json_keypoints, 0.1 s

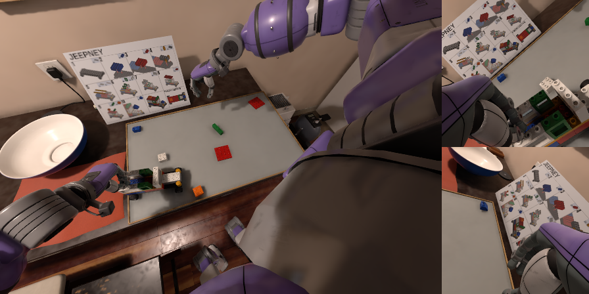R 515 -298 177, 0 0 -100, 86 50 0, 28, tips 15 25 124, 24 68 125, 6 68 125, -10 40 66. L 412 107 123, 2 2 -100, -86 51 -1, 0, tips 15 -44 123, 24 -51 125, 7 -50 125, -10 -40 62. Base. Head -41 61. Camera 119 -43 585, 37 -32 -87, -66 -75 0
{"right": {"points": [515.3, -298.0, 297.2, 494.5, -309.6, 177.1, 536.2, -285.5, 177.2], "thumb": [14.7, 25.0, 124.3], "index": [23.6, 67.9, 125.0], "middle": [6.3, 68.4, 125.4], "ring": [-9.8, 40.4, 65.7]}, "left": {"points": [410.2, 104.6, 242.6, 403.7, 111.9, 122.6, 420.8, 101.6, 122.7], "thumb": [15.3, -44.4, 123.1], "index": [23.6, -51.2, 124.9], "middle": [6.8, -50.1, 125.0], "ring": [-10.0, -40.3, 61.7]}, "base": [0.0, 0.0, 0.000], "head": [-0.716, 1.065]}

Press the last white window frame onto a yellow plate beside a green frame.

{"right": {"points": [515.4, -298.1, 297.0, 494.7, -309.7, 176.9, 536.3, -285.6, 177.1], "thumb": [14.9, 24.7, 124.3], "index": [24.0, 67.4, 125.0], "middle": [7.1, 68.7, 125.4], "ring": [-9.8, 40.2, 65.6]}, "left": {"points": [409.2, 106.8, 242.6, 403.0, 114.6, 122.6, 419.8, 103.0, 122.7], "thumb": [16.3, -50.4, 120.1], "index": [22.6, -50.2, 123.9], "middle": [5.8, -48.1, 123.0], "ring": [-10.0, -40.2, 60.4]}, "base": [0.1, 0.0, 0.000]}
